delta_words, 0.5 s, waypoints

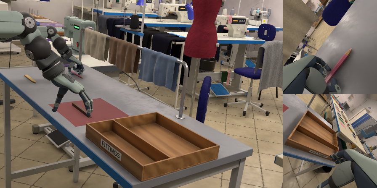R -168 381 1003, 0 100 0, 100 0 5, 81, tips 13 -10 103, 18 89 104, 3 90 105, -11 90 102. L -312 533 1947, 0 100 1, -83 0 -56, 13, tips 14 -22 90, 14 -57 92, 5 -36 62, -9 -34 56. Base. Camera 1354, 3 30 95, 100 -9 0

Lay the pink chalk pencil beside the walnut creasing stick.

R right 0 tipaway 0 L down 4 open 1t500500500m500500499r501500500 B500500500
